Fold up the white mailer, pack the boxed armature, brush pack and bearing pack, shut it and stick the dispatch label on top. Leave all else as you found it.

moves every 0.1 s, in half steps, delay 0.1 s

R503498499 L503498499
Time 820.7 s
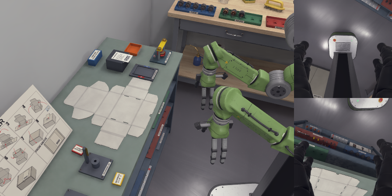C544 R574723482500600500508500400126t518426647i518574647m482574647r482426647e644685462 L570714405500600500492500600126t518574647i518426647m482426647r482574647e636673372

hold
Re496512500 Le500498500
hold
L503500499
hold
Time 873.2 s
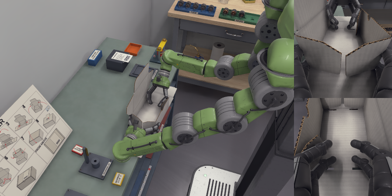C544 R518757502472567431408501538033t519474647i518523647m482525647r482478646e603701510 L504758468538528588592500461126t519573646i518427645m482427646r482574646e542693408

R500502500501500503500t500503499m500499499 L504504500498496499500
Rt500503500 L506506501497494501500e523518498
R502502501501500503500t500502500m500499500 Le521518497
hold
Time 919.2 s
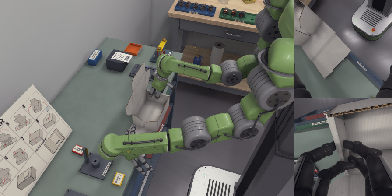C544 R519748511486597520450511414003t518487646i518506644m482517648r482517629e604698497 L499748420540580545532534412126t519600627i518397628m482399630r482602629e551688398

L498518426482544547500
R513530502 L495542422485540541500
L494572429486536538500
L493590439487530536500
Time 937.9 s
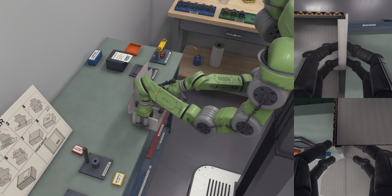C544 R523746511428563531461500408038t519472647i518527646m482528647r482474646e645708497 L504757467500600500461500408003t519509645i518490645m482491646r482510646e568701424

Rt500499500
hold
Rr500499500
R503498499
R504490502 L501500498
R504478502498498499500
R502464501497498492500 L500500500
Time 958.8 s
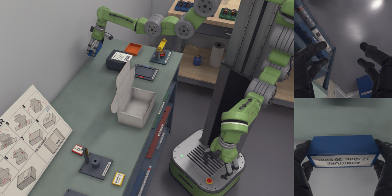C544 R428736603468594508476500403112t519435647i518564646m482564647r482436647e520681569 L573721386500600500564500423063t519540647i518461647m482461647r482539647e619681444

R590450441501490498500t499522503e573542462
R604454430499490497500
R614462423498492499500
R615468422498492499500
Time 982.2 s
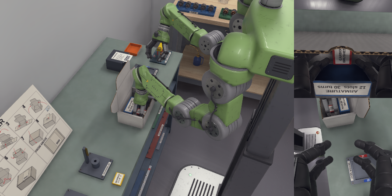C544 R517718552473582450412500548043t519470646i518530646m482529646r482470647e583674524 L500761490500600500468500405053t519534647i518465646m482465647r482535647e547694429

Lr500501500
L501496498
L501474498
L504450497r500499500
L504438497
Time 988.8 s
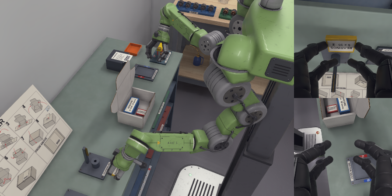C544 R517718551473582450412500548043t519470646i518530646m482529646r482470647e583675524 L473746397459591511473500404050t518529647i518463647m482482644r482518644e572703406

Lt500491498i500514498m500501500r500499500
Lt500490498i500516498m500503500r500497500
L501498503t500488497i500518497m500505499r500495499
L500492529497502492500t500487497i500520496m500506498r500494498
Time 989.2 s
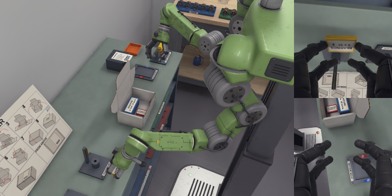C544 R517718551473582450412500548043t519470646i518530646m482529646r482470647e583675524 L473746397460591512472500404050t518529647i518463647m482483644r482517644e572703406

L498486555496504485500t500490498i500514498m500499500r500501500
Re500498500 L499482572494504480500t500492498i500512498m500495501r500505501e460494492
L500480580493504477500m500495501r500505501
L501478591493506477500t500490497i500514497m500499500r500501500
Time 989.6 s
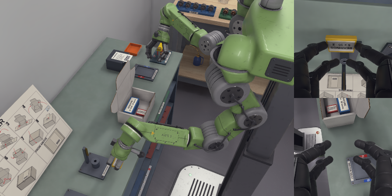C544 R517718551473582450412500548043t519470646i518530646m482529646r482470647e583675524 L473743408469595509471500404050t518529647i518463647m482485644r482516644e567702405

L506478600493506477500t500488497i500518497m500504499r500496499
L517476610497504483500t500487496i500520496m500506498r500494498
L528474619t500486496i500521496m500506498r500494498
L538478624502500496500
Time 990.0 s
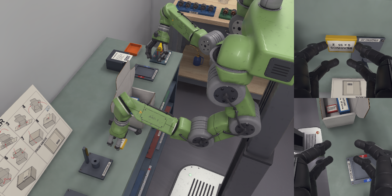C544 R517718551473582450412500548043t519470646i518530646m482529646r482470647e583674524 L474739429483598505468499405050t518529647i518463647m482486643r482515643e557697407

L544482627t500487497r500498500
L542488626504500506500i500520496m500500501r500500501
L539492623508502515500t500488497i500519497m500498501r500502501
L532496615509502518500t500489497i500517497m500497501r500503501
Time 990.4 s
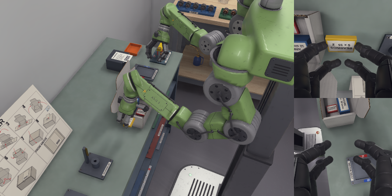C544 R517718551473582450412500548043t519470646i518530646m482529646r482470647e583674524 L482735456482598505468499405050t518529647i518463647m482489642r482511642e555694412

L525498605509500518500t500490498i499516497m500497501r500503501
L517498594509500518500i499515498m500497501r500503501
L511500585509502518500
L504500575509502518500
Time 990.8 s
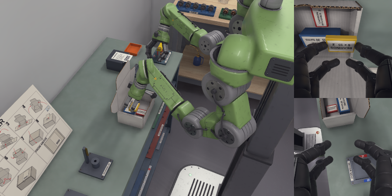C544 R517718552473582450412500548043t519470646i518530646m482529646r482470647e583674524 L487734482468594510468499405050t518529647i518463647m482486643r482515644e554696419

L502500565508500515500
L502500538505500509500
L499500511
Lt500491498i499514498m500498501r500502501
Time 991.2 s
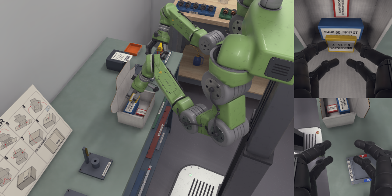C544 R517718552473582450412500548043t519470646i518530646m482529646r482470647e583674524 L488734494460591513468499405050t518529647i518463647m482485644r482515644e554696423

Lt500494499i499510499m500495502r500505502
Lt500495499i499509499m500494502r500506502
Li499509499r500505501
L496506500i499510499m500498500r500502500
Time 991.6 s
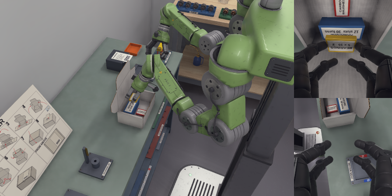C544 R517718551473582450412500548043t519470646i518530646m482529646r482470647e583674524 L487734494460591514467500406051t518529647i518463647m482480645r482520646e554696423

L485518504t500493498i499511498m500500499r500499499
L483538503i499511498m500501499
L491556500t500492498i499513498m500503499r500497499
L500556496t500490498i499514498m500504499r500496499
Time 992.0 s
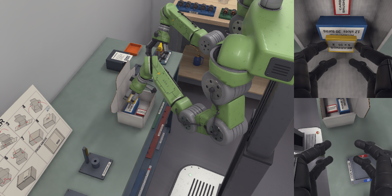C544 R517718552473582450412500548043t519470646i518530646m482529646r482470647e583674524 L485739495460591514467500406050t518529647i518463647m482480645r482520645e553697424

L504536497t500489497i499516497m500505498r500495498
L504518497t500495499i500508499m500501500r500499500
Lt500501500i500500501m500497501r500503501
Li500499500m500495501r500505501
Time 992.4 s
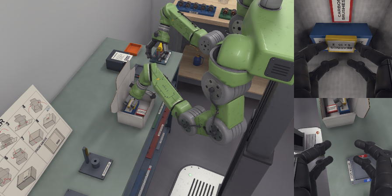C544 R517718552473582450412500548043t519470646i518530646m482529646r482470647e583674524 L485748495460591514467500406051t518530647i518463647m482483644r482517644e553700423

Lt500501500i500498500m500495501r500505501
Lt500502500i500497500
Lt500503500i500497500m500496500r500504500
Lt500508500i500490500m500486501r500514501
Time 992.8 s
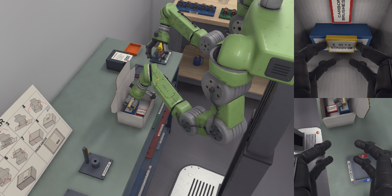C544 R517718552473582450412500548043t519470646i518530646m482529646r482470647e583674524 L485748495460591514467500406054t518532647i518462647m482479645r482521645e553700423

Lt500511499i500483499m500480501r500520501
Li500482499m500483501r500517501
Lt500504500i500486499
Li500492499m500495500r500504500
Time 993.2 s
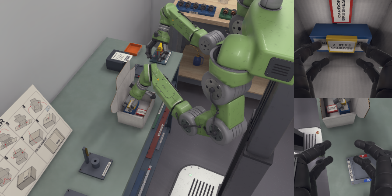C544 R517718552473582450412500548043t519470646i518530646m482529646r482470647e583674524 L485748495460591514467500406078t518542646i518448646m482461646r482539646e553700423

Li500503500r500502500
Li500508501
Li500510501
Li500508501
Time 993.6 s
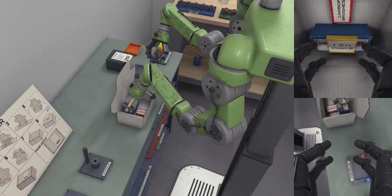C544 R517718552473582450412500548043t519470646i518530646m482529646r482470647e583674524 L485748495460591514467500406081t518543647i518447646m482457646r482543646e553700423

Li500507500
hold
R489502499496502503500 L504488497i500504500
R465508503487508509500 L511468496
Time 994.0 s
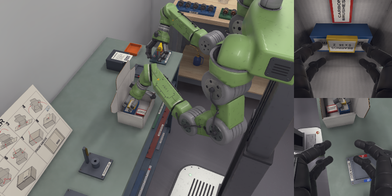C544 R517718552473582450412500548043t519470646i518530646m482529646r482470647e583674524 L485748495460591514467500406074t518543647i518453646m482457646r482543646e553700423

R440514509480512515500 L515452496
R425520513474514518500 L513448495i500501500
R415524515471518524500 L510448489503490495500t500495500i500505500m500506501r500494501
R411526515470520526500 L506450478506474487500t500489500i500511500m500512501r500488501
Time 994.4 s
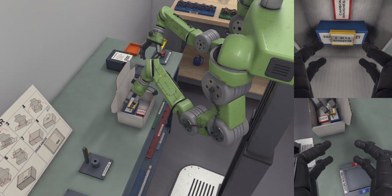C544 R503722554460568439417500555044t519470646i518530646m482529646r482470647e575678533 L487738494460591514468501405072t518543647i518456647m482457646r482543646e554697422

R419522512474518523500 L501450456509460480500t500488500i500512500m500512500r500488500
R433518510478516518500 L499450427512450475500t500495500i500510500m500505500r500495500
R455510505485512513500 L499450400514442471500t500496500i500505500m500504500r500496500
R480502500 L497450379514438467500t500497499m500504499r500496499e502470463
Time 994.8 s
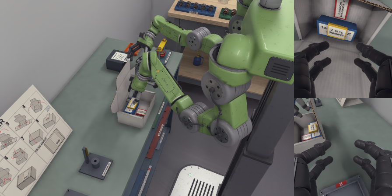C544 R486727557445549433423501564044t519470646i518530646m482529646r482470647e568679541 L488727483471595511500511401048t518532647i518468647m482468647r482532647e554691418

Re497500501 L497452377514438467500t500491498i500509498m500511498r500489498e500468467
L491456387514438467500t500499500i500502500m500501500r500499500
L487464414514438467500r500503501e483470490
L481470447513440468500t500504501i500497501r500505501e466480502
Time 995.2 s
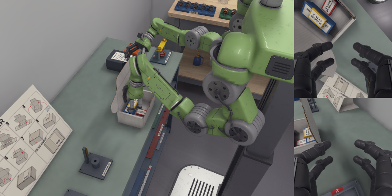C544 R484726557443547433424500565044t519470646i518530646m482529646r482470647e568679541 L487718461487598512541517411037t518526646i518473646m482475646r482525646e555685412

L468474478511444472500
L453478502510448474500e437474521
L444482515509454476500e426482525
L439484522509458480500
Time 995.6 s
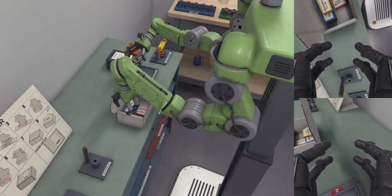C544 R484727557442547433424500565044t519470646i518530646m482529646r482470647e569679541 L479713456503598520580510441043t518530647i518471647m482471647r482530647e541679415

L438486528510462483500
L441490532510466485500
L455490525507476490500
L479494512504488497500
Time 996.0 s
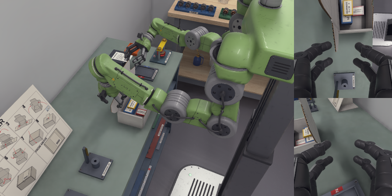C544 R484727557442547433424500565044t519470646i518530646m482529646r482470647e569679540 L466710462511595528594500465043t518530647i518470647m482471647r482530647e528673419

hold
hold
hold
hold
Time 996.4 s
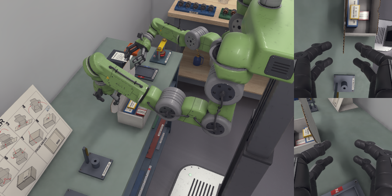C544 R484727557442547433424500565044t519470646i518530646m482529646r482470647e569679540 L465710463510595529595500468043t518530647i518470647m482471647r482530647e528673419

hold
R498500495 L501500498
hold
hold
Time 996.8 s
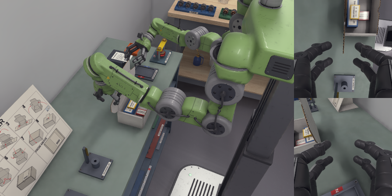C544 R484727556443547433424500565044t519470646i518530646m482529646r482470647e569679540 L465710464510595529595500467043t518530647i518470647m482471647r482530647e528673419

hold
R502498492 L508502515t500499500i500502500m500502500r500498500
R499498488 L514504535t500492498i500511497m500511497r500489497
R498500486 L520506551t500498500i500502500m500502500r500498500
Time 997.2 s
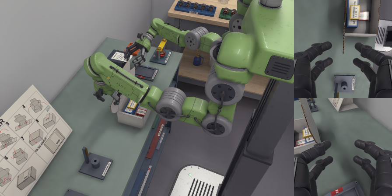C544 R484727556442547433424500565044t519470646i518530646m482529646r482470647e569679540 L465710465510595529595500467043t518530647i518471647m482471647r482530647e528673419

R499500484 L523506559t500495499i500508499m500507499r500493499
R499502479 L526506567t500486496i500520494m500519494r500480494
R499502479 L528504571t500497501i500503501m500503501r500497501
R499502479 L527502568t500499502i500498502m500498502r500501502
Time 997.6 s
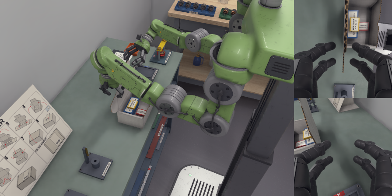C544 R483727552443547433424500565044t519470646i518530646m482529646r482470647e569681537 L470712480510595529594500467015t518517644i518487643m482486643r482514643e529674426

R498500481 L524502562t500494499i500508498m500508498r500492498
R498500481 L521500554t500500501i500497501m500497501r500503501
R498500486 L518498542
R500500491 L510498520
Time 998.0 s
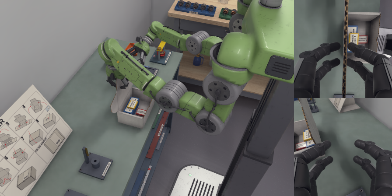C544 R482728549442547433424500565044t519470646i518530646m482529646r482470647e570682535 L475712492510595529595500467011t518515645i518488644m482488644r482512644e529673431

L505498504t500502500
hold
Lt500496499i500503500m500502500r500497500
Lt500495500i500505500m500504500r500495500
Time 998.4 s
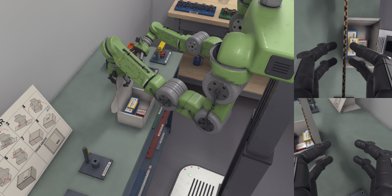C544 R482728548442547433424500565044t519470646i518530646m482529646r482470647e570683534 L476712495510595529595500467023t518520647i518481647m482480646r482520647e529673432

Lm500504500
Lt500496500i500505500m500504500r500495500
Lt500495500i500505500m500504500r500495500
Lt500495500i500505500m500504500r500495500
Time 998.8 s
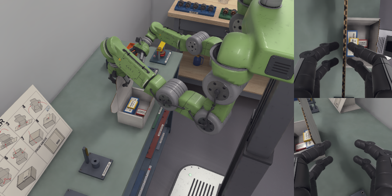C544 R482728548442547433424500565044t519470646i518530646m482529646r482470647e570683534 L476712495510595529595500467012t518514646i518486647m482485646r482514647e529673432

Lt500495500i500505500m500504500r500495500
Lt500495500i500505500m500504500r500495500
Lt500495500i500505500m500504500r500495500
Lt501500500i500501500m500505500r500495500
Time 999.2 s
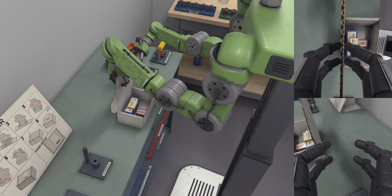C544 R482728548442547433424500565044t519470646i518530646m482529646r482470647e570683534 L476712495510595529595500467001t518508647i518491647m482489646r482509647e529673432

Lt500501499m500505500r500500499
L501500498t500498499i500503499m500501500r500498499
Lt500486494i500520490m500517491r500481490
Lt500475486i500534478m500531479r500465478
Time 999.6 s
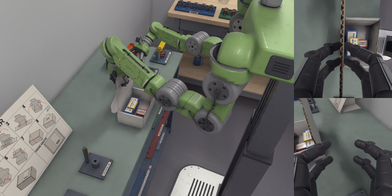C544 R482728548442547433424500565044t519470646i518530646m482529646r482470647e570683534 L476712495510595529595500467000t519508647i518492647m482492647r482508647e529673432

Lt500469480i500543467m500540469r500457467
Lr500459468
hold
Lr500460469
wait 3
L502496496
hold
hold
R511496481
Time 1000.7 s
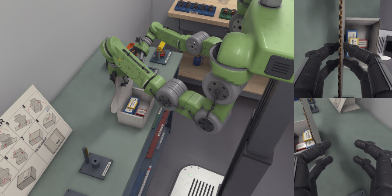C544 R482728548442547433424500565044t519470646i518530646m482529646r482470647e570683534 L476712495510595529595500467000t519505646i518493646m482493646r482505646e529673432

R523496466
R530496465
R532496471
R529498472499496502500
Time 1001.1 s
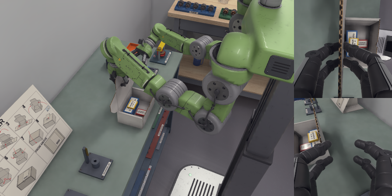C544 R487728542442548434425500566042t518472646i518530646m482529646r482470647e576686528 L476712495510595529595500467000t519505646i518493646m482493646r482505646e529673432

R525498470499492502500t500496501i500502501m500502501r500498500 L501496498
R518498467498488499500t500495501
R513498464498486499500t500493501i500502500m500503500r500498500
R508500460500484500500t500493501i500502500m500503500r500497500
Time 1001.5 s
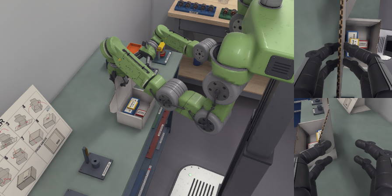C544 R492728536447547429420500560046t518469647i518532647m482531647r482469647e578687525 L476712495510595529594500467000t518505646i518493646m482493646r482505646e529673432

R502498459500482500500t500493500
R501498461500482500500
R498498462500482500500
R496498463500482500500
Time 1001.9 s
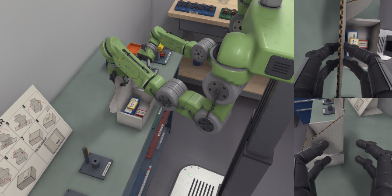C544 R492728528457547423413500548051t518465646i518533647m482533647r482467647e575685524 L476712495510595529594500467000t518505646i518493646m482493646r482505646e529673432

R492498461500482500500
R489498457500482500500
R487498456502484501500t500501501i500497500m500497500r500503500
R491500467502488501500t500504500i500495500m500495500r500505500
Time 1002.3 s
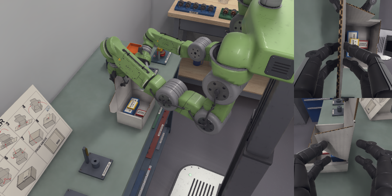C544 R490728520467547418407500538053t518464646i518533647m482533647r482467647e571684524 L476712495510595529594500467000t518505646i518493646m482493646r482505646e529673432

R494502480500492500500t500505500i500495500m500495500r500505500
R492502483t500505500i500495500m500495500r500505500
R488500483t500505500i500494500m500495500r500505500
R486500482t500505500i500494500m500494500r500505500
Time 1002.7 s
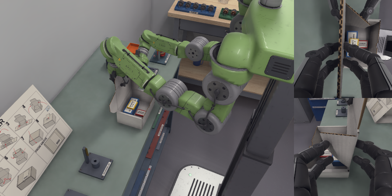C544 R487728515471547416406500533041t518469647i518527647m482527647r482473647e567683523 L476712495510595529594500467000t518505646i518493646m482493646r482505646e529673432

R486498482t500499500i500494500m500495500r500505500
R487498485i500494500m500495500r500505500
R488498488i500494500m500495500r500505500
R490498489i500494500m500495500r500505500 Lt500471480i500542467r500461470
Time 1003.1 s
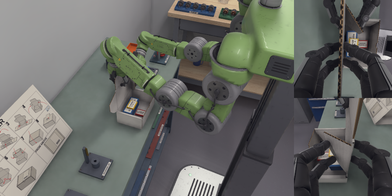C544 R484728512471547417406500533035t518468647i518519647m482521647r482479647e566683522 L476712495510595529594500467000t518505646i518493646m482493646r482505646e529673432

R494500490i500494500m500494500r500505500
R494498493i500494500m500494500r500500499
R495498496i500494500m500494500r500499500
R497498496i500499500m500494500r500499500
